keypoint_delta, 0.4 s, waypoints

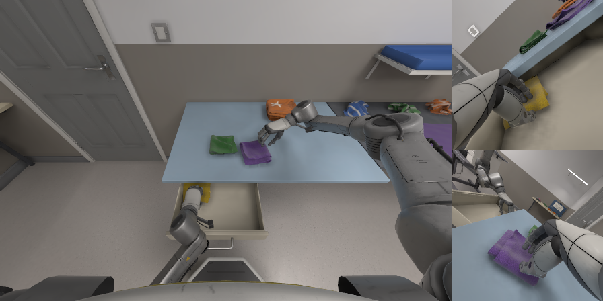R 208 557 546, -26 96 -6, -95 -27 -18, 28, tips 15 29 134, 25 73 135, 6 73 135, -11 74 131. L -130 700 317, -2 94 35, 3 35 -94, 26, tips 15 -30 134, 25 -73 136, 7 -72 136, -11 -72 131. Base. Head 0 48. Camera 1383, 0 74 67, 100 0 0

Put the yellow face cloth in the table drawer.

R499500500505501501496499500t500500500i500500500m500500500r500500500 L503503498499499513497489519t500500500i500501499m500499500r500500500 B499500500
